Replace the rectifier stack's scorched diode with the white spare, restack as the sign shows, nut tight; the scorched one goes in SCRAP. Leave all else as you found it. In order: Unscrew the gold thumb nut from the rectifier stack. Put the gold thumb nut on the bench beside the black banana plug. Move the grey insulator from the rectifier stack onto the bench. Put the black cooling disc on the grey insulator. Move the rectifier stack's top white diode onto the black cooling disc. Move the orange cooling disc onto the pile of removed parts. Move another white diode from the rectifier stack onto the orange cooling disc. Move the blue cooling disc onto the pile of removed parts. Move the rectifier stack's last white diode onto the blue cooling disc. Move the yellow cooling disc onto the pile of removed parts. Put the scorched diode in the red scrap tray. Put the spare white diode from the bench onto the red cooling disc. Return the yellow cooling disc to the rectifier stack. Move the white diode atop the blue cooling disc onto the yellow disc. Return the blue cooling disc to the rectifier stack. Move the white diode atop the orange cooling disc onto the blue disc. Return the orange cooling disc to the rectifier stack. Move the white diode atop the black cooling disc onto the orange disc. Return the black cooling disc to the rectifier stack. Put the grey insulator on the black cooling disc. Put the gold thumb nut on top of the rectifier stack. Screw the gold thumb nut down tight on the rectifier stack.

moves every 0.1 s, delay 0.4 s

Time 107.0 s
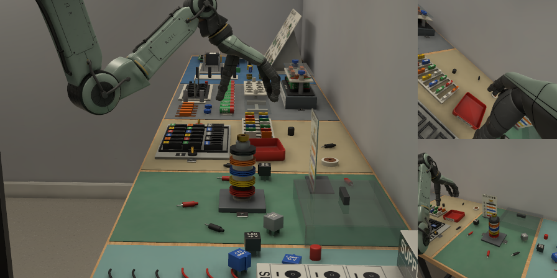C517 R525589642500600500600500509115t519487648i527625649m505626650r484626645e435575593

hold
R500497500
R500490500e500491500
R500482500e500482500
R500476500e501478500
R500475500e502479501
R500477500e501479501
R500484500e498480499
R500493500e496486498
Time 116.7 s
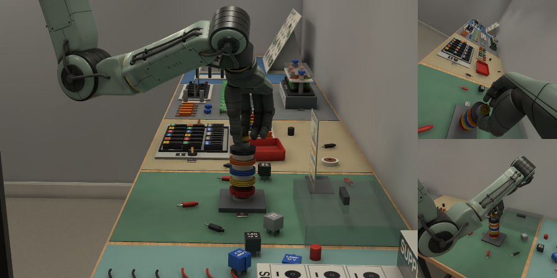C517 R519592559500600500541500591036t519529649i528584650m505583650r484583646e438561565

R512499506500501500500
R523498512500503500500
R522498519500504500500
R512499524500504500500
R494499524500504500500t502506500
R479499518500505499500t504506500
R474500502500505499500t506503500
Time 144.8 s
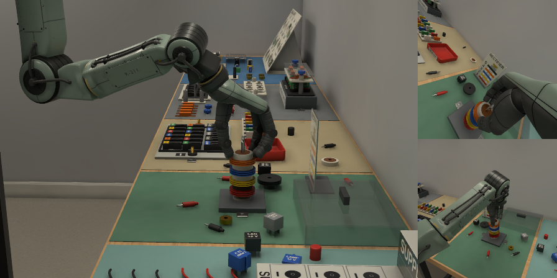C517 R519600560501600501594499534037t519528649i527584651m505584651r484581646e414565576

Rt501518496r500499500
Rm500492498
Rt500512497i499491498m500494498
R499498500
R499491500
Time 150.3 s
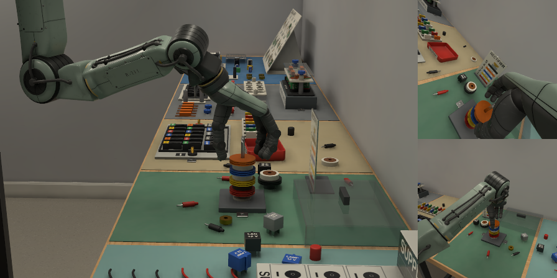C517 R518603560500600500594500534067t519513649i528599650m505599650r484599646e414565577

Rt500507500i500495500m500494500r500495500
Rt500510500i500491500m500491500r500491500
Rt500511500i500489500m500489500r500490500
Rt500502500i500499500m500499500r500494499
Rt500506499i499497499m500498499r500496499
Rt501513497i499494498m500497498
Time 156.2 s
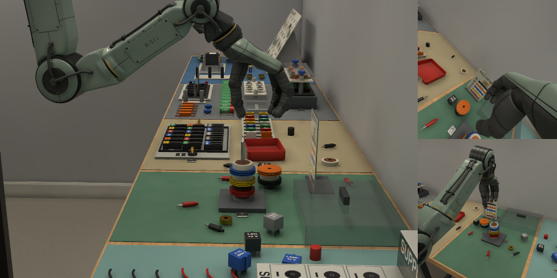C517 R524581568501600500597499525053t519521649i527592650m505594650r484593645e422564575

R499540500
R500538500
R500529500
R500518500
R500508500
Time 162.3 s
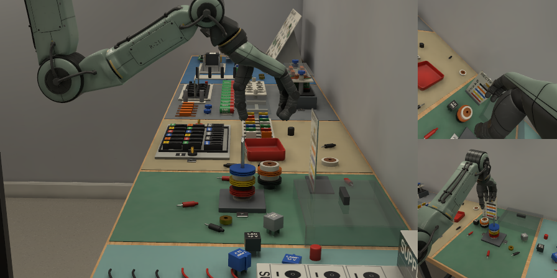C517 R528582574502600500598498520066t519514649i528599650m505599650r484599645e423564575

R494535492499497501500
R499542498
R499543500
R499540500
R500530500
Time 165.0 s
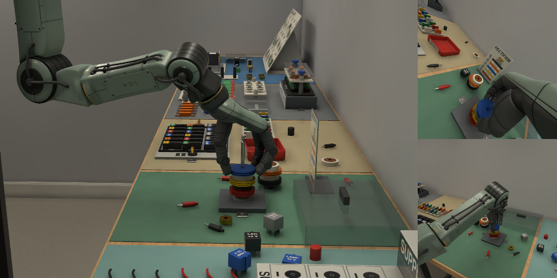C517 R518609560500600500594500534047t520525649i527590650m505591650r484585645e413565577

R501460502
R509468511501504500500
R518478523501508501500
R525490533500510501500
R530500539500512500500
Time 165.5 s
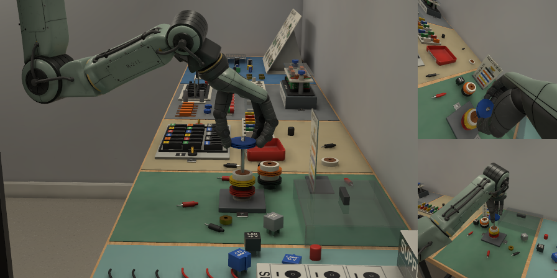C517 R518590560501600499594500534047t520525649i527590650m505591650r484584645e418565575

R528516536500512500500
R523531529500509499500
R515544520500506499500
R507550511501504499500
R502547504
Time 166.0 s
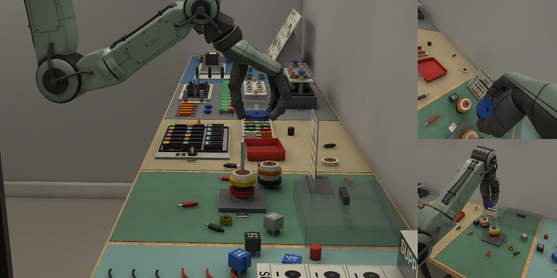C517 R530583576499600500599501517047t520525649i527590650m505591650r484584645e425564576

R501540501
R500529500500500499500
R499517500t500513498i500491499m500495499
R499507499t500505500i500497500m500498500
R499502499t500499500i500501500m500501500
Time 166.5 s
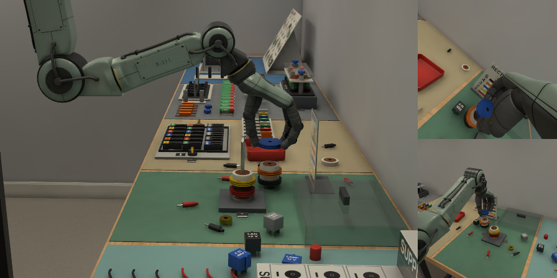C517 R536606584499600500600501508047t520525649i527590650m505591650r484584645e422564577

Rr500501500
Ri500501500m500501500r500502500
Rt500499500i500501500m500501500
Rt500498500i500503500m500503500r500504500
Rt500492500i500507500m500506500r500509500
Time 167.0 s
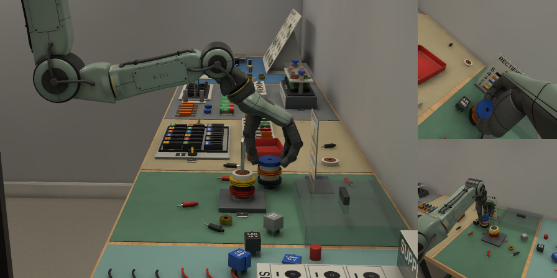C517 R536613584500600500600500508049t519523649i527591650m505592650r484584645e420564577

Ri500505500r500510500
Rt500495500m500502500r500508500
Ri500499500
Ri500499500
hold
hold
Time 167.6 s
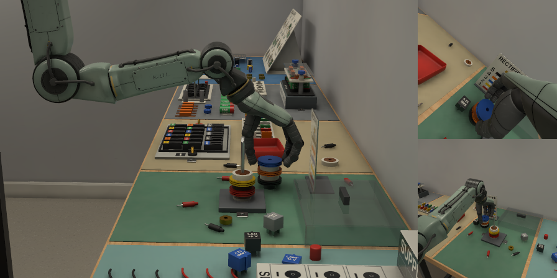C517 R536613584500600500600500508063t519516649i527597650m505598650r484595645e420564577

R500488500
R500475500t500502500i500498500m500498500r500498500
R499461499t500501500i500499500m500499500r500496500
R497452496500499500500t501506500i500497500m500498500
R493449490500497500500t500501500i500499500m500498500r500499500
R487453484500494501500m500499500r500499500
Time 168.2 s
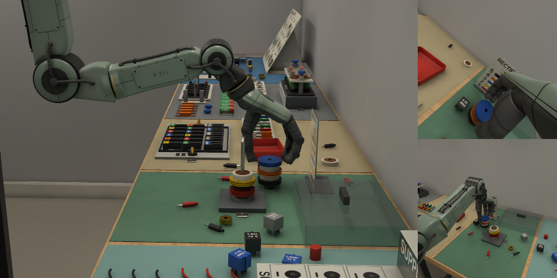C517 R536607584500600500600500508062t519515649i527596650m505597650r484597645e421564577

R480465474500491501500t500507499i500495499m500496499
R474479465500489500500t500501500i500498500m500498500
R471495461500488500500t500504500i500498500m500498500
R472506463500488500500t500498500i500501500
R480518474500491501500
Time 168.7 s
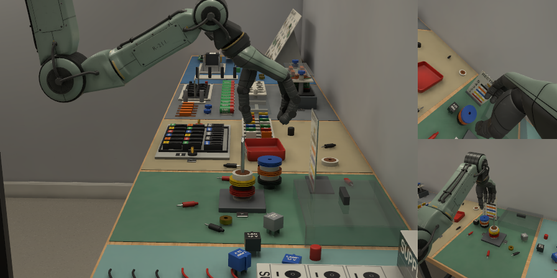C517 R530583576501600500599499517056t519519649i527594650m505594650r484594645e424564576

R489527486499496501500
R496537495499499501500
R499543499
R500543500
R499540500
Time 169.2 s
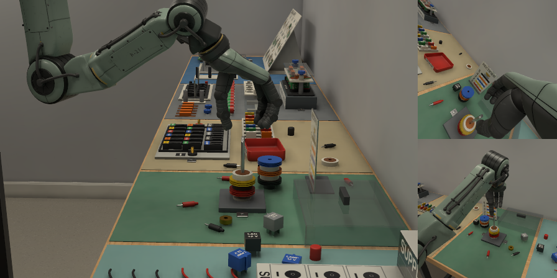C517 R519586561502600501594498533053t519520648i527592650m505592650r484593645e419564575

R500529500
R500518500
R500509500
hold
hold
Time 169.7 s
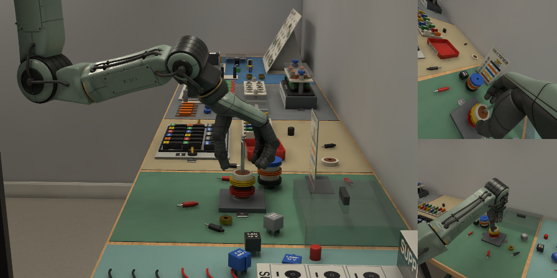C517 R518609560501600500594499533053t519520648i527592650m505592650r484593645e413565577

Rt500502500i500499500m500498499r500498500
Rt500505500i500496500m500494499r500495500
Rt500508500i500492500m500491500r500492500
Rt500511500i500490500m500489500r500490500
Rt500507500m500498500r500494500
Rt500501500i500501500m500502500r500498500
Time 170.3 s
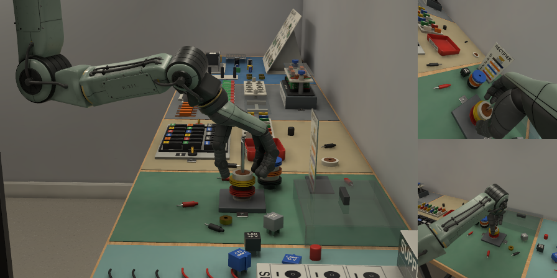C517 R519611560501600500594499533050t520521648i527591650m505590649r484591645e412565577

Rt501507498i500498499m500500499
Rt501509498m500498499
Rt500503499i500499499m500499499
Rt500503499i500497499m500499499
Rt500505498i500496499m500498499
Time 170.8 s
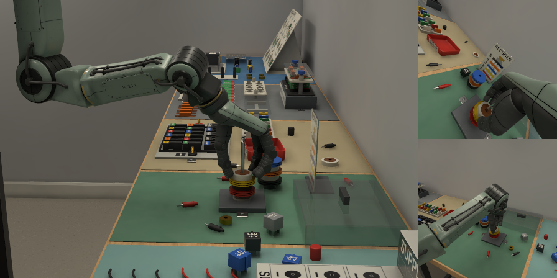C517 R519611560501600500594499533038t520529649i527586650m505586650r484583645e412565577

Rt500508498i500495499
Rt501510498i500494499m500497499
R500498500t501512498i499492499m501496499
R500490500
R500480500t501514497i499489498m501493499r500497500
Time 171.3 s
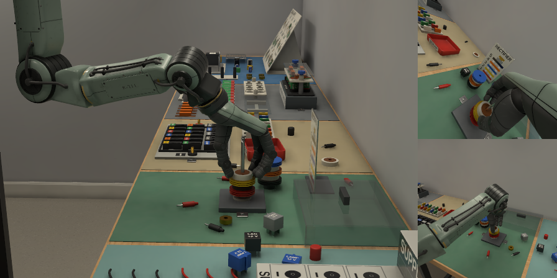C517 R519612560501600500594499533037t520530648i527585649m505586649r484583645e412565577

R500468500
R500460500t501515497i500489498m500493499r500497500
R500456500r500498500
R501457501
R505466508500502500500
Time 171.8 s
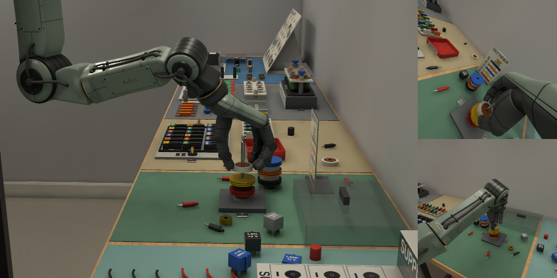C517 R518603560501600500594499533035t520531648i527585649m505585650r484581645e413565577

R512475516500505500500
R521485528501508501500
R529495537501511501500
R530509539500512500500
R526522535500511499500
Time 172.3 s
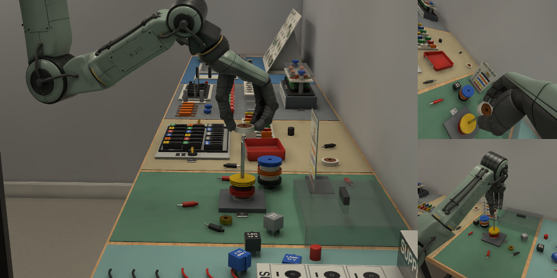C517 R521583564501600500595499530035t520530648i528584650m505584650r484579645e420564575

R518535525500508499500
R511545514500505499500
R505545506
R501539502501501499500
R499527500
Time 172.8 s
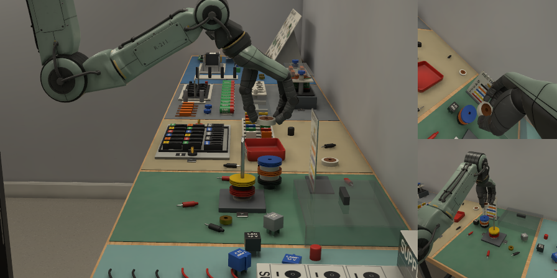C517 R534591582500600500599500511035t520530648i528584650m505584650r484579645e424564577

R499516499t501512498i500493499m500495499
R499507499t500504499i500497499m500498499
Rt500499500i500501500m500501500
Rr500501500
Ri500501500m500501500r500502500
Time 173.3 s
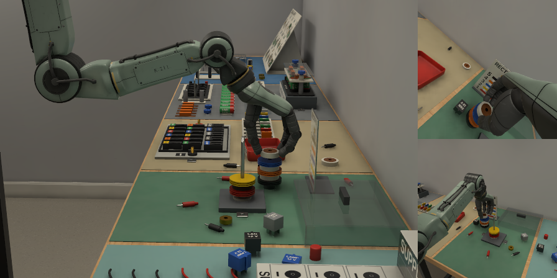C517 R536607584501600500600499508035t520530648i528584650m505584650r484579645e421564577

Rt500499500i500501500m500501500
Rt500497500i500503500m500503500r500504500
Ri500503500m500504500
Rt500497500m500502500r500503500
Rt500498500r500505500
Rr500505500
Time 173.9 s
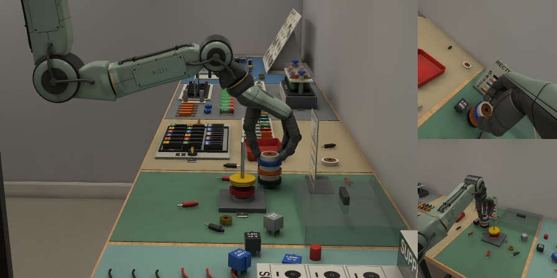C517 R536609584501600500600499508040t520527648i528587650m505587650r484582645e420564577

Rt500499500
hold
hold
R500488500t500496500i499503500m500503500r500504500
R500475500t500492500i499507500m500507500r500507500
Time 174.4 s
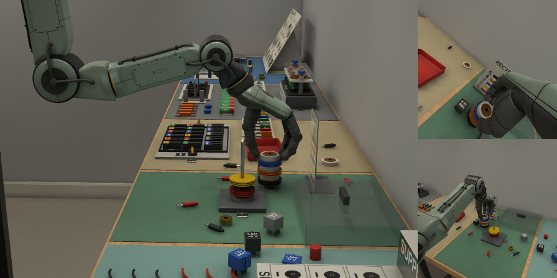C517 R536609584501600500600499508045t519525648i528589650m505589650r484588645e420564577

R499461497500499500500t500489500i500510500m500510500r500510500
R495453493500498500500
R489453486500495500500i500504500
R482460477500493501500
R475475467500490501500
R471490460499488501500
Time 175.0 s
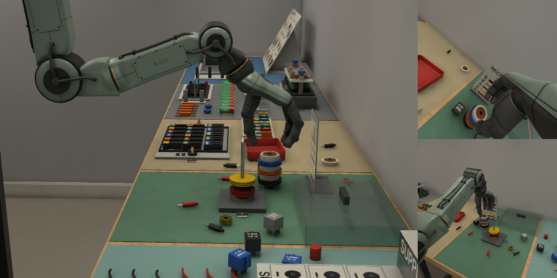C517 R535596583502600500600498509062t519516648i527597650m505597650r484597645e423564577

R472504462499488501500
R476515469500489502500
R485526481
R495535492500498501500
R499542499
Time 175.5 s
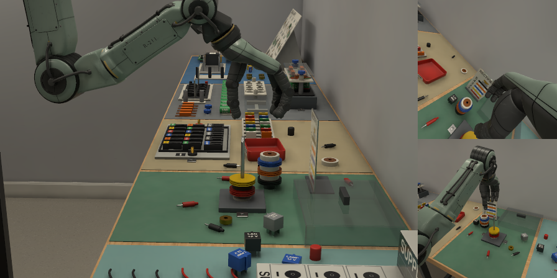C517 R524581567502600500597498526067t519513648i527599650m505599650r484599645e421564575

R500545500
R500544500
R500540500
R500530500
R500519500
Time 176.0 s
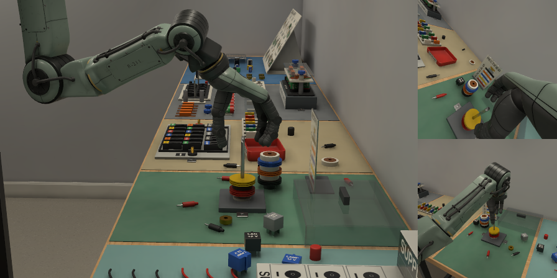C517 R518596560500600501594500534067t519513648i527599650m505599650r484599645e416565576

R500509501
hold
hold
Rt500503500i500498500m500498500r500498500
Rt500507500i500495500m500495500r500495500
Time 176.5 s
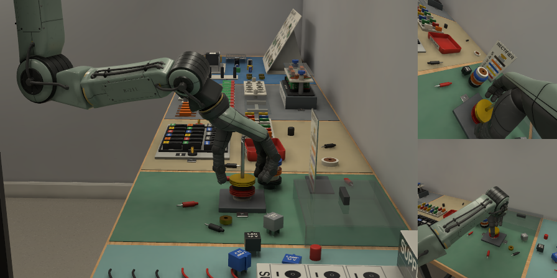C517 R519616560500600500594500534067t519513648i527599650m505599650r484599645e412565577

Rt500510500i500491500m500491500r500491500
Rt500511500i500489500m500489500r500490500
Rt500501500i500499500m500499500r500495500
Rt500506499i500497499m500499499r500496500
Rt501513498i500494499m500498499
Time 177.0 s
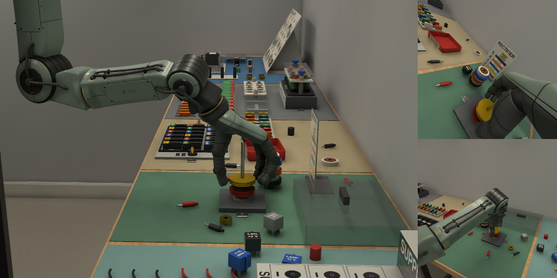C517 R519616560500600500594500534057t519519648i527594650m505595650r484595645e412565577

Rt501518497i500490499m501495499
hold
Rt501517497i500488498m500492498r500498500
Rr500497500
hold
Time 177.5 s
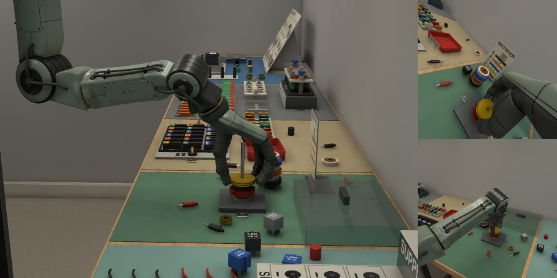C517 R519616560500600500594500534047t520525648i527591650m505592650r484587645e412565577

hold
R500490500
R500479500
R500466500
R500458500
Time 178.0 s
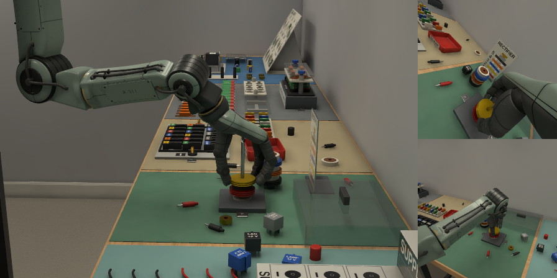C517 R519616560500600500594500534047t519525648i527590650m505591650r484585645e412565577

R500454499
R500454500
R503460503500501501500
R507469509500503501500
R517479523500507500500
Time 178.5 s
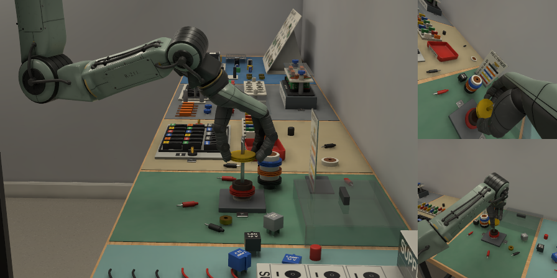C517 R518597560501600500594499534047t519525648i527590650m505590649r484584645e415565576

R526489535500511500500
R531501540500513500500
R530513539500512500500
R523529530500509499500
R515543520501506499500
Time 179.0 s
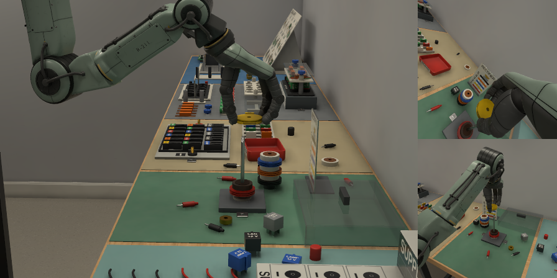C517 R525582569500600500597500524047t519525648i527590650m505590649r484584645e423564575

R506546510501503499500
R501541503
R500529500500501499500
R500517499t501514498i499491499m501495499
R499508499t500505500i500497500m500498500
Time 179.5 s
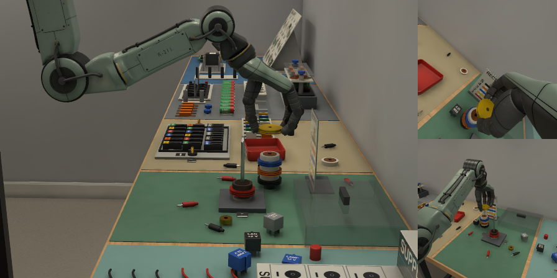C517 R536598584499600500600501509047t520525648i527590650m505590649r484584645e424564577

Rt500499500i500501500m500501500
Rr500501500
Rt500499500i500501500m500501500r500502500
Ri500501500m500501500
Rt500497500i500503500m500503500r500504500
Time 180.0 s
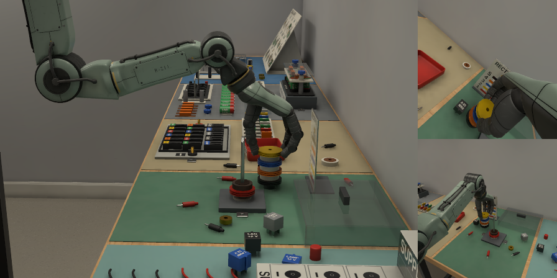C517 R536607584500600500600500508048t519523649i527591650m505591650r484584645e421564577

Rt500493500i500506500m500506500r500508500
Ri500505500m500505500r500511500
Ri500502500m500502500r500508500
Rt500499500
hold
hold
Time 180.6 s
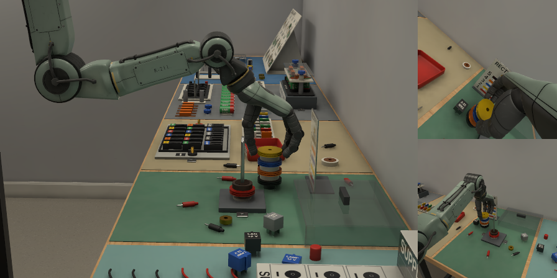C517 R536607584500600500600500508061t519517649i527597650m505597650r484593645e421564577

hold
R500488500
R500474500500499500500t500502500i500498500m500498500r500498500
R499460499500498500500t500501500i500499500m500499500r500496500
R498453497500497500500t501506500i500497500m500499500
R495455493500493500500t500501500i500499500m500499500r500499500
R491464488500489501500t500502500r500499500
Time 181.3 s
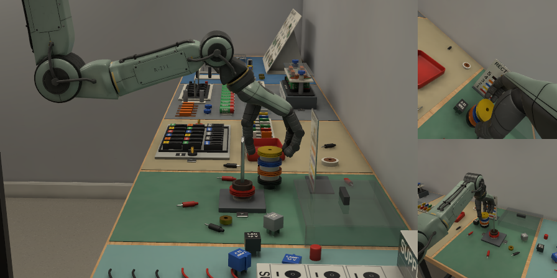C517 R536603584500600500600500508062t519516649i527596650m505597650r484597645e422564577

R488478484500486501500t500508499i500495500m500496500
R486491481500483500500t500501500i500499500m500499500
R485498480500481500500t500503500i500498500m500499500
R485499479500481501500t500497500i500501500m500499500
R485500479500482501500t500498500
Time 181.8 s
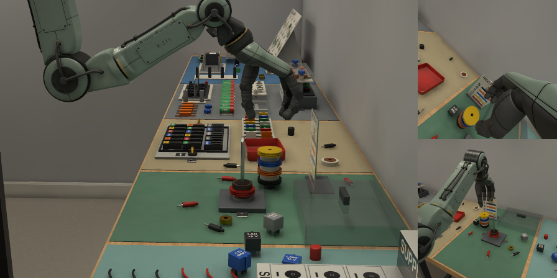C517 R533582580501600500598499521056t519519649i527594650m505595650r484594645e427564576

R485501480501482500500
R485501480500482500500
R486503480500482501500
R488508483500484501500
R491517487500488501500
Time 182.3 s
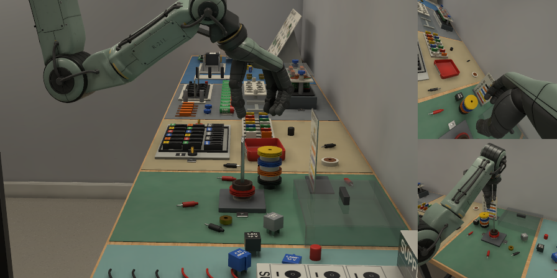C517 R525581569501600500585499553052t519521648i527592650m505592650r484593646e429563571

R495529493500494501500
R498539498
R499544500
R500545500
R500544500
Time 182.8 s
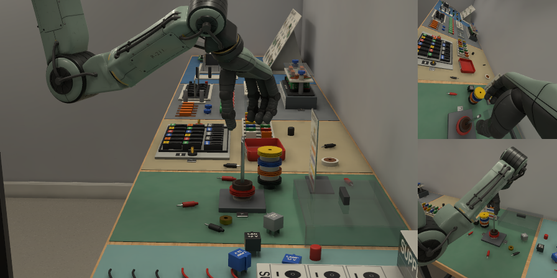C517 R519586560501600501566499575053t519521649i527592650m505592650r484593646e430563568

R500541500
R500530500
R500518500
R500508500
hold
